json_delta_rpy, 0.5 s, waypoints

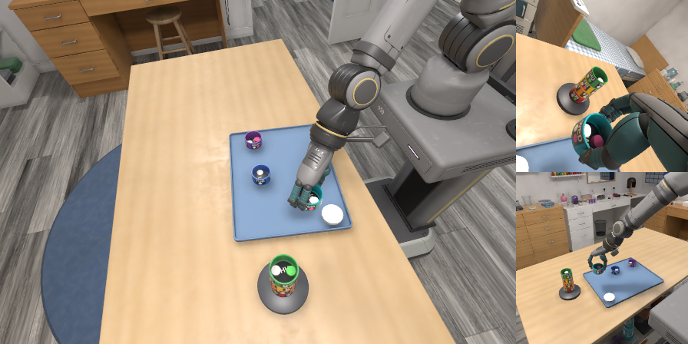R 462 192 152, -1 0 -100, 84 55 0, 44, tips 13 11 104, 21 68 105, 6 68 105. Base. Camera 597 437 606, -8 -58 -81, -97 23 -6

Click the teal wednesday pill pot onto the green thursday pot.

{"arm": {"position": {"x": 75.1, "y": 103.7, "z": 34.6}, "rotation": {"roll": 0.0, "pitch": -0.6, "yaw": 0.5}, "grip": 0.36, "thumb": {"thumb_x": 2.0, "thumb_y": 26.6, "thumb_z": -6.1}, "index": {"index_x": -1.9, "index_y": -13.5, "index_z": -2.0}, "middle": {"middle_x": 0.0, "middle_y": -14.0, "middle_z": -3.0}}, "base": {"forward": -0.2, "left": 0.2, "turn_left": 0.0}}
